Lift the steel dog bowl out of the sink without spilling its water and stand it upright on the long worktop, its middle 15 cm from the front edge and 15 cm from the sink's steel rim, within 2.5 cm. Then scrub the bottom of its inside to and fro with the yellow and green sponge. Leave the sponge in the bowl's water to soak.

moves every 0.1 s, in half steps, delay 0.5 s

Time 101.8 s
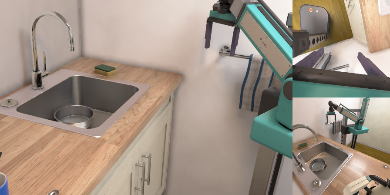C524 R588608617500600500433500574128e597548596

hold
R492500501
R479504503502496502500
R457508509504492502500
R432512512505490505500
R410518513505488505500
R400522512507486507494
R394526509507484507500
R392528507507484507490
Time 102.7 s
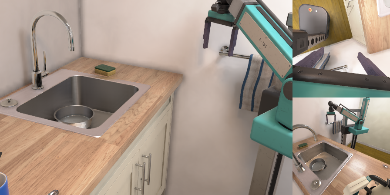C524 R585608618499600501432498573128e595549596

R393530505507484507500
R395532501507484507491
R396534497507486509500
R396536495507486509490
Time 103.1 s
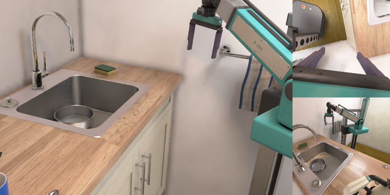C524 R565613620495600505425493566122e583551596

R398538491507486507500
R399538489507486507491
R401540486507486507500
R401544484507484507491
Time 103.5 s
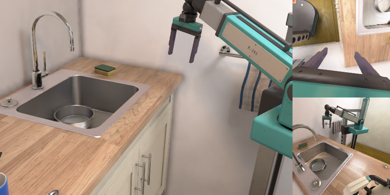C524 R542619621490599509418487556103e566557595

R402546482507484507500
R402546480507486509491
R406548476505488509500
R409550472505488507491
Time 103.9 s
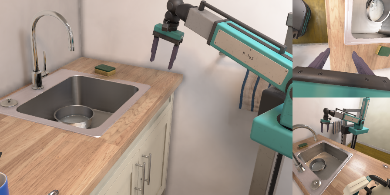C524 R520628619484598513414480547084e550564592

R407550472507486507500
R409552468507486507492
R411554467505486507500
R414554465505486507492
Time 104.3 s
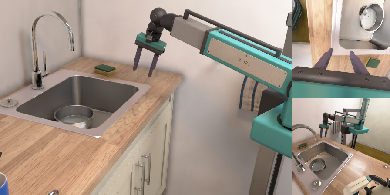C524 R499638614478596516410474536066e535573588

R414556463505488507500
R416558461505488505500
R422556462505488505500
R432552465505488507500
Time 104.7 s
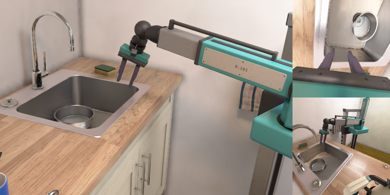C524 R480649608472594518409468525049e521584582

R447540471505490505500
R466526480504494502500
R481514488
hold
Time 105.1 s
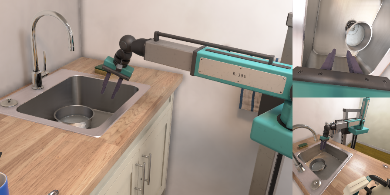C524 R461662600467593519408464515041e508596575

hold
hold
hold
R498506502
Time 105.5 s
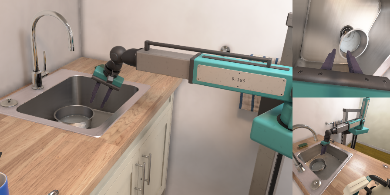C524 R451670594464591520408462509041e499604569

R498516502
R496532503
R493546505
R487560508
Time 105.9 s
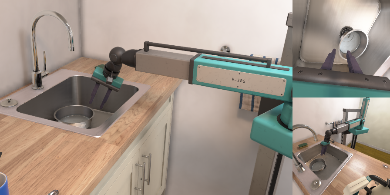C524 R451670594464591520408461509041e499605569

R481566510
R478560511
R481550510
R485534506
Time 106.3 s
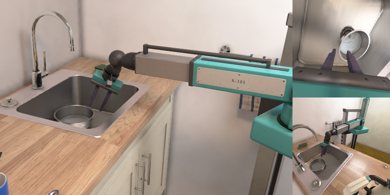C524 R450675594464591520408461509041e498608569

R491520505500500502460
R496510503
hold
hold
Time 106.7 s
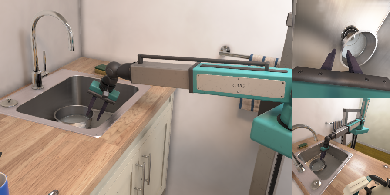C524 R446688597464591520408461509041e494620571

hold
hold
R500502500
hold
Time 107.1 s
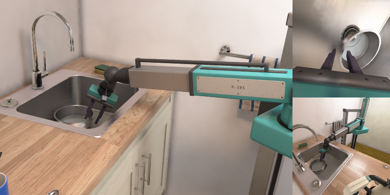C524 R445692598463591519408461509031e493625573

hold
R500494498
R502484498
R502464498
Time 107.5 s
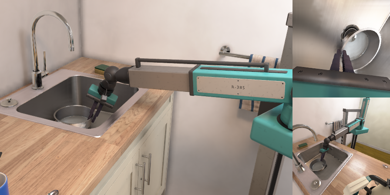C524 R444692598463591519409461509009e492624573

R502444496
R503422492
R506410487500498502500
R505402478
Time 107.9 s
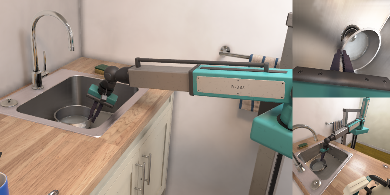C524 R445692597464591519408461509009e492624573

R506402470500496504500
R505404460501494504500
R506408454502494502500
R506414450500496502500
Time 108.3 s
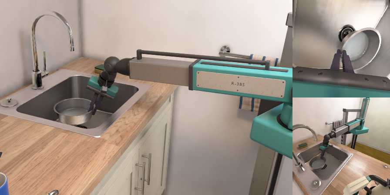C524 R445679596464591519408462509009e493615572

R504422450500494502500
R504436454500494502500
R503450462500496502500
R501468474
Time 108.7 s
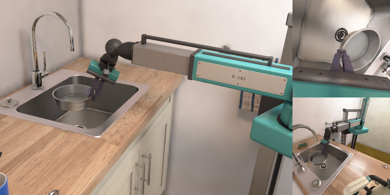C524 R447659589463591518408462505009e495597567

R500480484500498504500
R501490492
hold
hold
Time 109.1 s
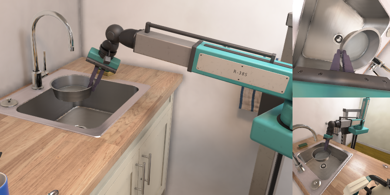C524 R448644579463591517407462502009e497583559

hold
R501498492
R501496480500498504500
R501496462500494504500
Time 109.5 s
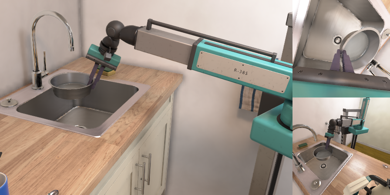C524 R448640576462591516408462501009e498579555

R503496446500490502500
R503496426500488502500
R503496410500488502500
R505496398500486502500
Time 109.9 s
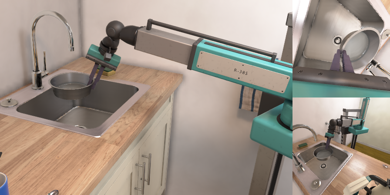C524 R448640575462591516408461501009e498579555

R505496394500484502500
R505496392498484502500
R505494392498484502500
R505494394498484502500
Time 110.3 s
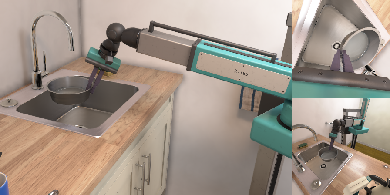C524 R449640562461591513408461494009e500579547

R505496394498484502500
R505496392498484502500
R505496392498484502500
R505496394498484502500
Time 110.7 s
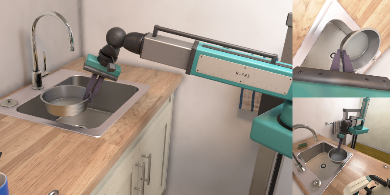C524 R450640539460591508409462484009e502579530

R505496394498484502500
R505496398498486502500
R506496404498486502500
R504502420498488502500
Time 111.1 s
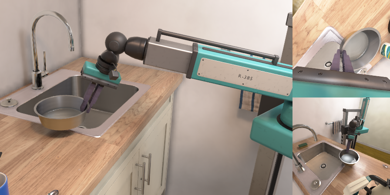C524 R452640516460591503412462473009e505579513

R504508438498490502500
R501522456498494502500
R502532470498496504500
R500532484
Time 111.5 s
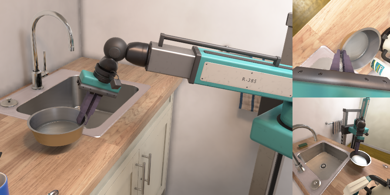C524 R453639494460592498415462463009e506579497

R501528494500498502500
R500518498
R500510500
R500504500
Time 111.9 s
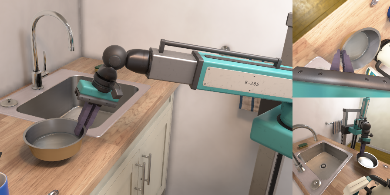C524 R454643481460592495417462458009e506581487

hold
hold
hold
R500500500500500498531
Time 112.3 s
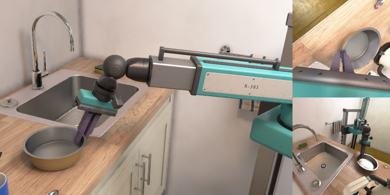C524 R454649480460592495418462457009e507587485

hold
hold
hold
hold
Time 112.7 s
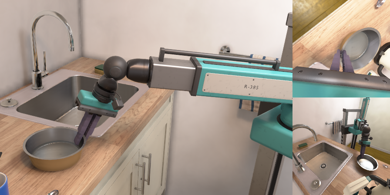C524 R454649480459591495418461457009e507588486

hold
hold
hold
R506488501
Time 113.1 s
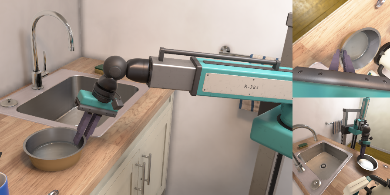C524 R454649480460591495418462457024e507587486

R510470501
R518446504
R521428509498502500500
R521432523496508501500
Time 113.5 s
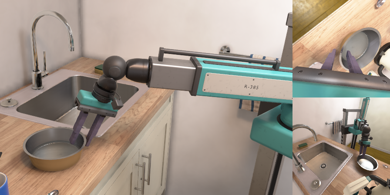C524 R454650480460592495418462457040e506587486

R517448540494516501504
R508470562492524501500
R502486577490530503507
R499496589487534504500
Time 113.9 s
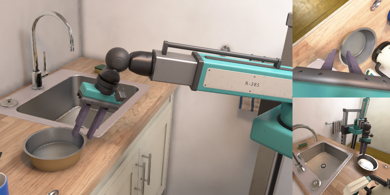C524 R456641480460592495418462457040e508582486

R498500595487536504500
R498502596488536502500
R498502595488536502505
R498502595487536504500
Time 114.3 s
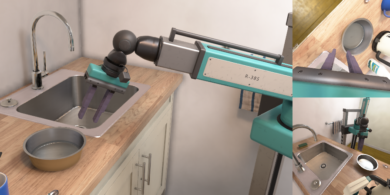C524 R459632491458591496413459471042e513573493

R498502595487536504503
R498502596487536504500
R498504595488536502503
R498504595488538502500
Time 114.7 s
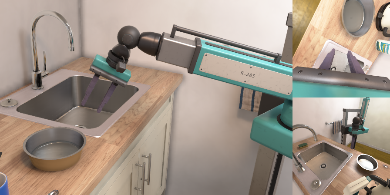C524 R459631511455589498411455499052e515574508

R498502595490538503503
R498502595489536505500
R498502595487536504503
R498502595487536504500
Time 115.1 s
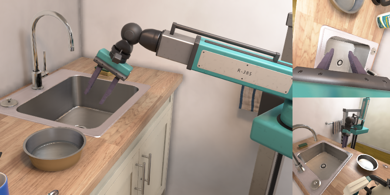C524 R458632532452588501416454527058e516575523

R498502596488536502500
R500502597488536502500
R500502595487536504506
R500504595487536504500
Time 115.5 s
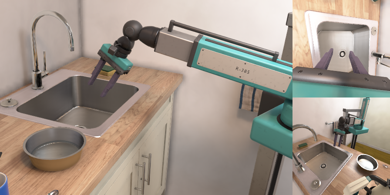C524 R458633552451587506428456553064e515576538

R498504595488536502500
R498502595488538502500
R500502595487538504505
R500504595489536505500
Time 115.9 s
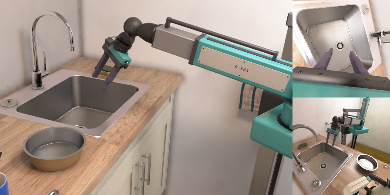C524 R458633573451587510446461575070e514576553

R500504595490536503503
R500502595488536502500
R500502595487536504503
R500502595487536504500
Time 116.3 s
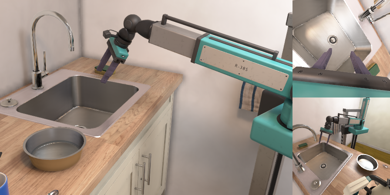C524 R457634593453587515470469590075e512577569

R500502595487536504503
R500502593488536502500
R502504593488536502500
R500504593487536504500
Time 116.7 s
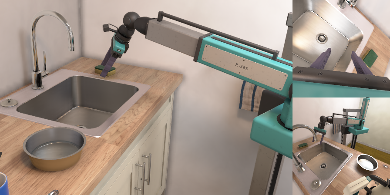C524 R457635614455587519497477597081e509577584

R500502593487536504505
R501502587490534503500
R500502577492530503500
R499502556494522503500
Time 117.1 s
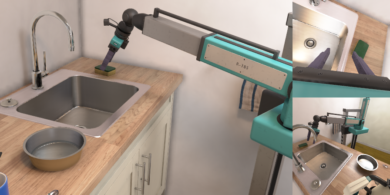C524 R457635634458588522523487596084e506577601

R501502536496514501500
R500500516
R500500504500502500500
hold
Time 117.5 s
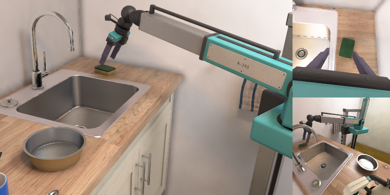C524 R457636654462589524548497588089e503576618

hold
R498508500
R496518501500498500500
R491534505
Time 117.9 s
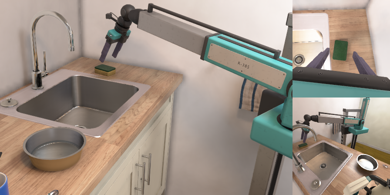C524 R457636661463590525556500583089e501576626

R487546506500498500500
R485554508
R487554508
R489540507
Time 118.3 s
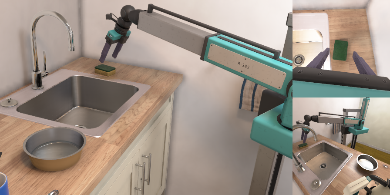C524 R457638660463590525556500583089e501577626

R494524503500500500460
R496510501500500500460
R498504500500500500460
hold
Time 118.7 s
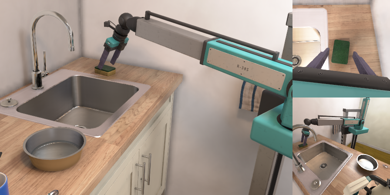C524 R454648662463590524555500584089e499585628

R500500500500500500463
hold
hold
hold
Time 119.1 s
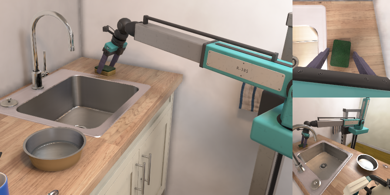C524 R453653663463590524555500584089e497590629

hold
R500490500
R500478498
R499454494
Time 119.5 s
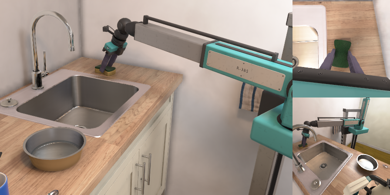C524 R453653663463590524555500584045e497591629

R498436488
R499430480
R497434473
R497454475
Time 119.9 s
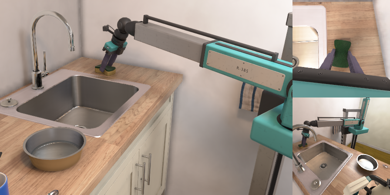C524 R453651663463590524555500584045e497590629

R498472484
R499488494
hold
hold
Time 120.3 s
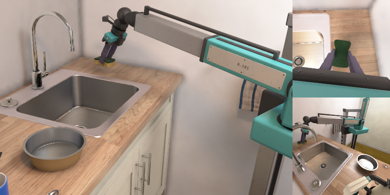C524 R453638660463590524555500584045e497579627

hold
R500500486500498500500
R498500468500496500500
R494498439500494500500
